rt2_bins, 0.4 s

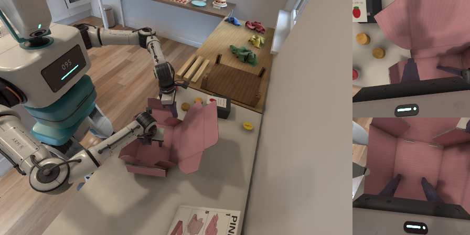R 487 -42 17, -3 24 -97, 99 14 0, 74. L 565 100 105, 26 3 -97, 14 -99 1, 0. Base. Camera 652 -439 740, -9 63 -77, 97 24 8

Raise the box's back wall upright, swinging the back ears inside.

0 128 128 128 128 128 128 107 96 124 114 128 128 128 255 128 128 128
